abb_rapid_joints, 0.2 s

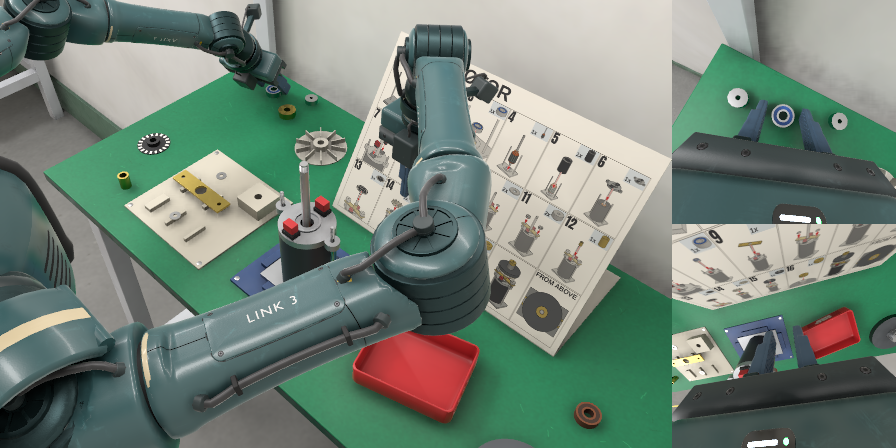R joints 104 28 -101 72 -77 90 -138, 556 -170 981, -1 0 -100, 2 -100 0, 26. L joints 88 29 -118 48 -98 39 49, 721 334 823, 56 14 -81, 27 -96 2, 46. Torso joints 347. Base. Camera 39 -546 1587, 48 49 -73, 72 -70 0
T_ROB_R: MoveAbsJ [103.8,28.4,-100.9,72.5,-76.9,90.1,-138.2], vmax, fine, tool0;
T_ROB_R: g_MoveTo 25.8;
T_ROB_L: MoveAbsJ [87.6,28.7,-118.0,47.5,-97.9,38.9,48.7], vmax, fine, tool0;
T_ROB_L: g_MoveTo 45.8;
Set_torso [347.5];
Set_base [0.0,0.0,0.0];

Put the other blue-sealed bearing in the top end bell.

T_ROB_L: MoveAbsJ [87.2,28.5,-117.9,47.0,-97.9,38.5,48.5], vmax, fine, tool0;
Set_base [0.1,0.0,0.0];
